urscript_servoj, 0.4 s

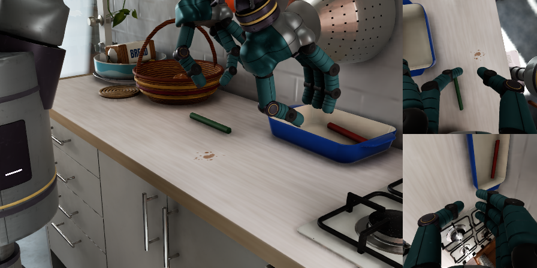R joints -54 67 0 86 6 15 -31, 479 599 173, 11 52 -85, 18 83 53, 32, tips 0 -32 232, 37 29 235, 0 29 235, -37 29 235. L joints -18 -63 -77 136 120 -51 -132, 174 576 185, 43 -15 -89, -21 -98 6, 41, tips 0 36 232, 37 -164 207, 0 -33 235, -37 -164 207. Torso joints 238. Camera 1170 -222 501, -74 57 -35, 61 79 0
servoj([-0.9477, 1.1611, 0.0002, 1.4934, 0.1082, 0.2546, -0.5324]) # right
rq_move(214) # right
set_thumb([0.000, -0.032, 0.232]) # right
set_index([0.037, 0.029, 0.235]) # right
set_middle([0.000, 0.029, 0.235]) # right
set_ring([-0.037, 0.029, 0.235]) # right
servoj([-0.3184, -1.0950, -1.3472, 2.3765, 2.0974, -0.8922, -2.3042]) # left
rq_move(203) # left
set_thumb([0.000, 0.036, 0.232]) # left
set_index([0.037, -0.164, 0.207]) # left
set_middle([0.000, -0.033, 0.235]) # left
set_ring([-0.037, -0.164, 0.207]) # left
set_torso([0.238])

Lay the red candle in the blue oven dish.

halt
